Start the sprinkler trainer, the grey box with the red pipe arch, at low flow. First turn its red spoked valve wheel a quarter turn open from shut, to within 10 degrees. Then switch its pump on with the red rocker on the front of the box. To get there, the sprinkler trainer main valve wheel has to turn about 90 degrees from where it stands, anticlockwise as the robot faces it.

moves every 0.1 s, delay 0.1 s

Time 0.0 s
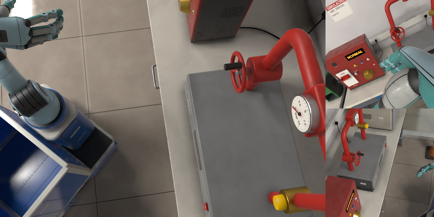C576 R417686370527553580594503467114t518487647i525624648m505625649r485625645l467623622e317718404

hold
R506501498500501501500t500503501i500496501m500496500r500496500l500497501
R514502495500503502500t500507501i500493501m500493500r500493500l500495503
R523503491500505503500t500510501i500490501m500490500r500490500l500493504
R531505489500508504500t500511500i500490500m500489500r500490500l500494503
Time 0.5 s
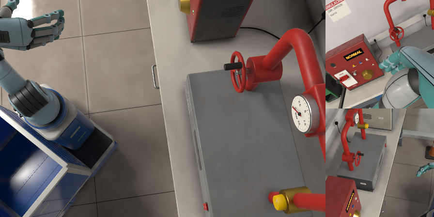C576 R420686369527554580593505465105t518494648i525616650m505618649r485618645l466619625e310716396

R535505487500509504500t500511500i500490500m500489500r500489500l501494503
R543507484501511505500t500510500i500490500m500489500r500489500l500495502
R553508480501513506500t500511500i500490500m500489500r500489500l500494502
R561509477502515507500t500511500i500490500m500489500r500489500l500492502
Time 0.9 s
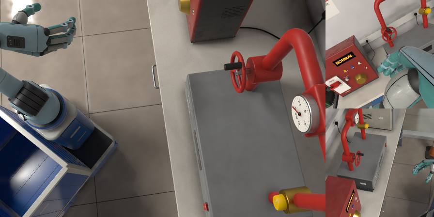C576 R431688364531555577590510457082t518505648i525605650m505606649r485606645l467611628e304713381

R565510476502516507500t500510500i500490500m500490500r500490500l500491501
R565510476503517507500t500503500i500497500m500495500r500495500
R565510476503517507500t500502500i500496500m500496500r500497500l500495500
R566511476504517506500t500499500i500499500m500499500l500496500
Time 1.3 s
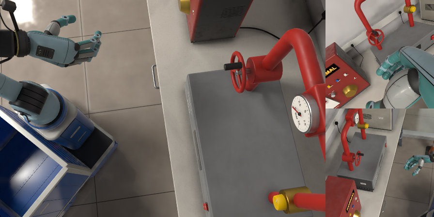C576 R452691356539556573580519443063t518515648i525596650m505595649r485596645l467601630e309705363

R567511476505516506500t500508499i500494499m500498499
R567511476505516505500t500501500i500499500m500499500
R566511476506516505500t500502500i500499500
R566511477507516505500i500502500
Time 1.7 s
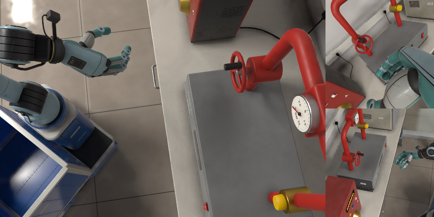C576 R474695348548556568567528431056t518519648i525592649m505593649r485595645l467597630e323698354

R566512477507516504500
R566513477508516504500
R565513478508516503500
R566513478509516503500
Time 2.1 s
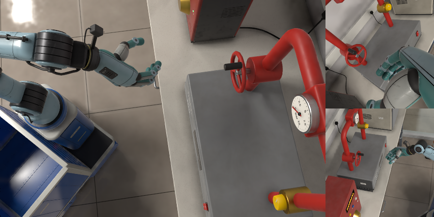C576 R498699339557552563550538422058t518518648i525594649m505593649r485595645l467597630e345693347

R566513479510516502500
R562513481510514501500
R555512484509513500500
R544510487507510499500
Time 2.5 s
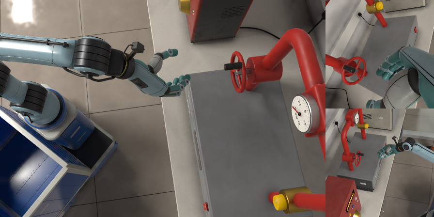C576 R519703332566547558536548420058t518518648i525594649m505593649r485595645l467597630e364692344

R534508491506508499500
R522505494504505499500
hold
hold
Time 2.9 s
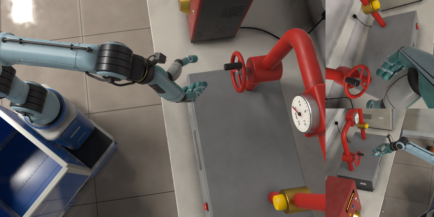C576 R528705329570544556531552420058t518518648i525594649m505593649r485595645l467597630e371692342

hold
hold
R510501503t500503500i500498500m500498500r500498500l500497500
R522503506t500505500i500495500m500495500r500495500l500494500
R536505509t500505500m500495500r500495500
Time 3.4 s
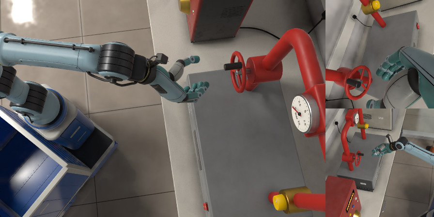C576 R529705329571544556531552420056t518519648i525593649m505592649r485594645l467595630e372692342

R542506510t500505500i500495500m500495500r500495500l500494500
R543507511t500504500i500495500m500495500r500495500l500495500
R540507511t500504500i500495500m500495500r500495500l500495500
R533506509t500504500i500495500m500495500r500495500l500495500
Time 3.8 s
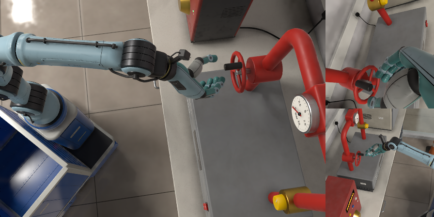C576 R544707333570544556531552420042t518525648i525585649m505585649r485586645l467587630e387694340

R526505507t500504500i500495500m500495500r500495500l500495500
R518504505t500505500i500495500m500495500r500495500l500495500
R512503503t500505500i500495500m500495500r500495500l500495500
Rt500505500i500495500m500495500r500495500l500495500
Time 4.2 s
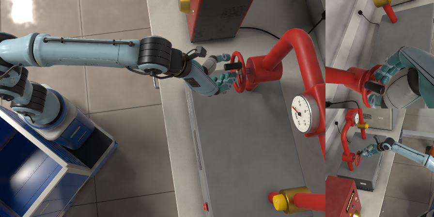C576 R551709334570544556531552420032t518530648i525580649m505579649r485581645l467582630e393695340

Rt500505500i500495500m500495500r500495500l500495500
Rt499505500i500495500m500495500r500495500l500495500
Rt499505500i500495500m500495500r500495500l500495500
Rt500505500i500495500m500495500r500495500l500495500
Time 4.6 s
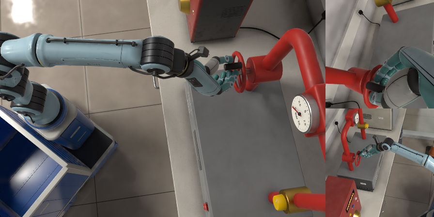C576 R552709335571544556531552420020t518536648i525574649m505573649r485575645l467576630e394696340

Rt500505500i500495500m500495500r500495500l501495500
R500499502498501500500t500501500i500499500m500495500r500495500l501495500
R499499505494500499500t501515495i500492497m500496498r500494500l500496500
R499499509489500498500t503530488i499485494m500493496
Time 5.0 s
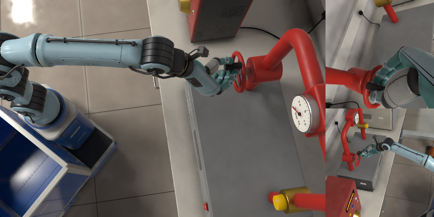C576 R552709334571544555531551420015t518538649i525571650m505570650r485569645l467569630e394696340

R498499512484500498500t505540481i499478491m501489494
R498500515480500498500t504537483m501488494
R498501516478500497500i498477490m501486493r500499500l500499500
R498503518476500497500
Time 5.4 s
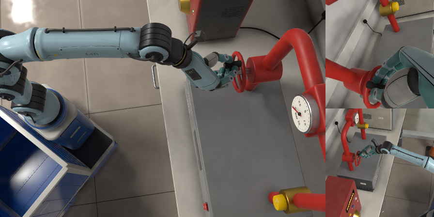C576 R552709337572552546531535412010t519543647i526571649m505571650r485565645l467568630e393695342

R498504518476500497500
R498506518476499497500
R498508517476499497500
R498509517476499497500
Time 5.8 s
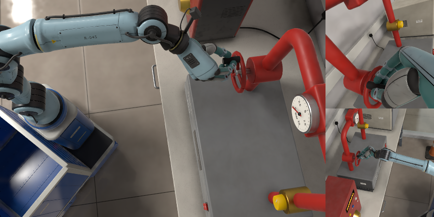C576 R551709342574560531532509406010t518543647i524571649m505571650r485564645l467567630e390695345

R498510516476500497500
R498511516476500497500
R498512515476500497500
R498514514476500497500
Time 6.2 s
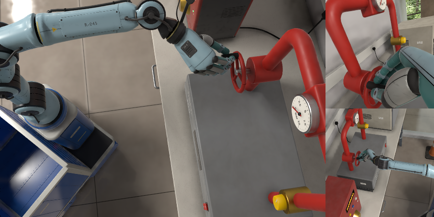C576 R551711346576563513532482407010t518543647i524571649m505571650r485564645l467567630e388695348

R498515513476500498500
R499516512476500498500t503535484
R499516511476500498500
R499517510476500497500
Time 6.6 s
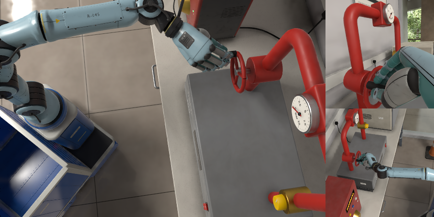C576 R550715350579562494530453417010t518543647i524571649m505571650r485564645l467567630e388697350

R499518509476500497500
R499518508476500497500
R499519506476500498500
R500519505477500498500
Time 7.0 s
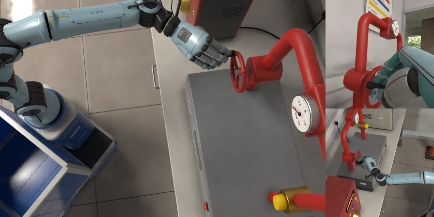C576 R550719352580556480529434431010t518543647i524571649m505571650r485564645l467567630e389698351

R500518503478500498500
R500517502480500498500
R500515501483500498500
R500512500488500499500t502535484m501485493
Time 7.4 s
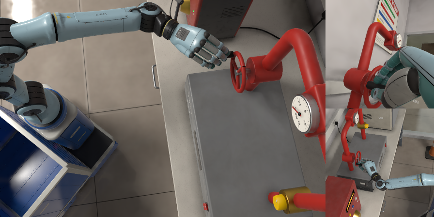C576 R550723353582546466527417451010t518543647i524570649m505571650r485564645l467567630e391700353

hold
hold
hold
hold
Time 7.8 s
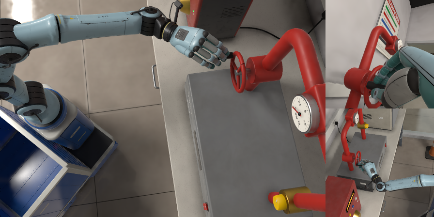C576 R550725353583543464526414457010t518542647i524570649m505571650r485564645l467567630e392701353

R498502497t501518493i500488496m500492496
R495503496t500501500i500499500m500499500
R486503493t500499500i500501500m500501500r500501500l500501500
R475504489501501501500
R464507480506501501500t499501499i499500499m500501499r500502500l500502500
R457510471512501501500t499501499i500499499m500502500r500502500l500502500
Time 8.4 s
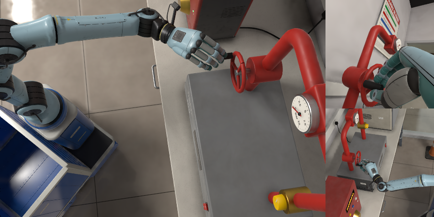C576 R545726351582544464526414456016t519539648i524574650m505571650r485565645l467568630e386700351

R456516460518501501500t499496499i500502499m500505500r500506500l500506500
R457519453522501502500t499491500i501508500m500508500r500510500l500511500
R462523447523501502500t500489501i501511501m500510500r500512500l500512500e455493485
R466525444524501502500t500489501i501512501m500510500r500516500l499515500
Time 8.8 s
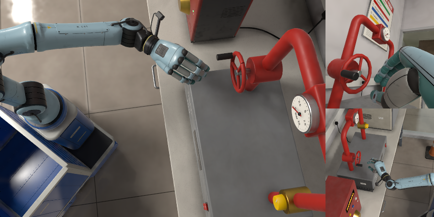C576 R531731339582550473526425440025t518535647i524578649m505578649r485573645l467576630e370698345

R471527441524501502500t500489501i501511500m500510500r500515500l500514500
R474528440524502503500t500488500i500511500m500511500r500513500l501513500
R478529438524502503500r500509500l501509500
R480530438523502502500i500503500
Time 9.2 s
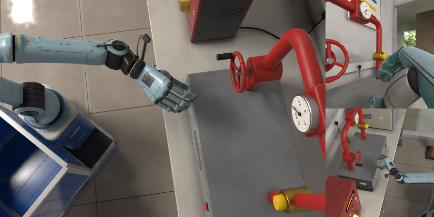C576 R521741320581557487527444422053t518521648i525592649m505591649r485590645l467593630e359697344

R483531437523501502500
R485532437523501502500
R488534437524502502500
R489533438523502502500e512505500
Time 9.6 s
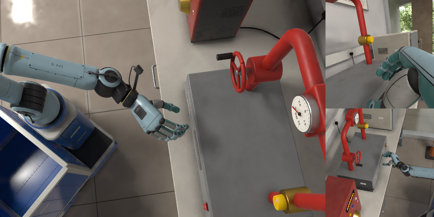C576 R516750303580560501527465411058t518518648i525593649m505594649r485594645l467596630e357698345

R491533440522502502500e519504497
R493532442521501502500e525497491
R496532443517501501500
R497533441512501501500
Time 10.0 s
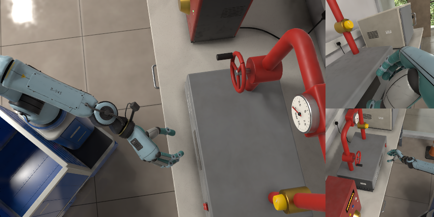C576 R513761284579559516527490404058t518518648i525593649m505594649r485594645l467596630e362699344

R499535441
R501536441
R503536445e528528476
R505534450
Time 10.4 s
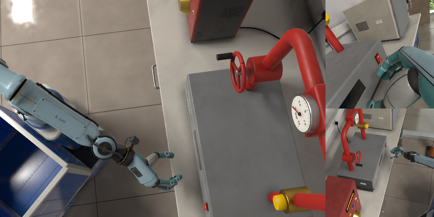C576 R512772265579558522527500404058t518518648i525593649m505594649r485594645l467596630e373699337

R506529460
R506522470
R505514482
R502507490
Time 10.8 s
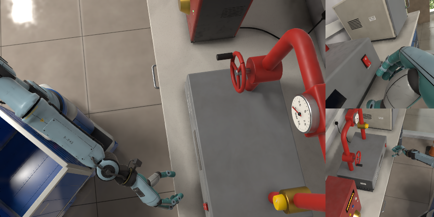C576 R514783250579558522527500404058t518518648i525593649m505594649r485594645l467596630e382708328

hold
hold
hold
hold
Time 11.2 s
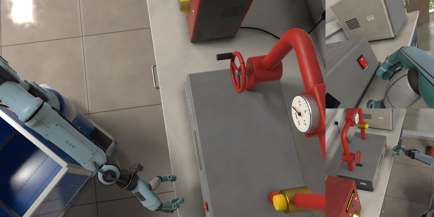C576 R514784248579558521526500403058t518518648i525593649m505594649r485594645l467596630e382709328

Rt510505501i500508500m500502500
Rt540524497i501524498m500515502r499509501l500502500
Rt561551480i504551486m500545500r498533499l496514497
Rt554573459i506563472m500569486r496558487l491528490
Rt517580446i505550471m501569471r495559478l488538481
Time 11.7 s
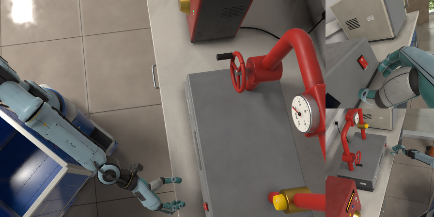C576 R514784248579558521526500403059t569550640i527630643m504624652r484615646l465604629e382709328

Rt488560457i503526480m501544473r496541477l491531479
Rt488529477i501509491l495519484
Rt489509496i501501499m500500499r500505495
Rt495495509i502491509m500464523r501483512l499498502
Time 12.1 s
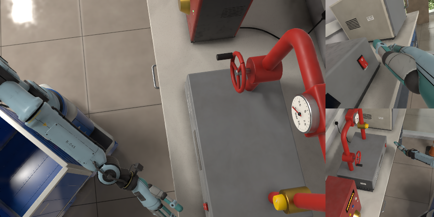C576 R514784248579558521526500403037t573620589i531669618m505681623r479667622l454641607e382709328

Rt487486518i503475521m500397517r504427522l503466518
Rt478478519i503470522m501374467r508384485l514417506
Rt474481513m501408433r508400437l520408465
R500500500t481487505i500487507l514438444
